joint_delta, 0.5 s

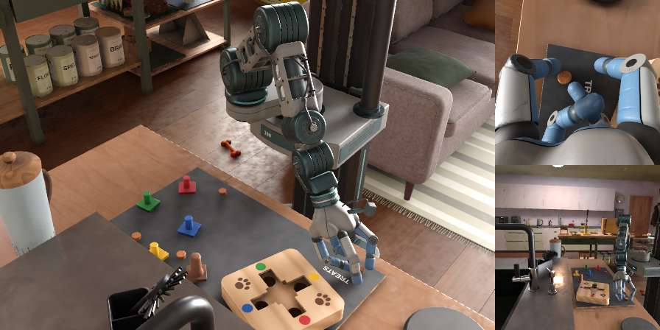R joints 22 -83 38 114 -8 -5 100, 410 396 803, 13 53 -83, 81 -54 -22, 21, tips 0 -47 158, 48 0 158, 0 -7 143, 24 0 98. Torso joints 563. Camera 1205 759 1712, -62 -51 -59, -64 77 0

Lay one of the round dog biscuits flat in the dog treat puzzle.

R500500500500500500500479t500513499i500500500m500499499r500500500
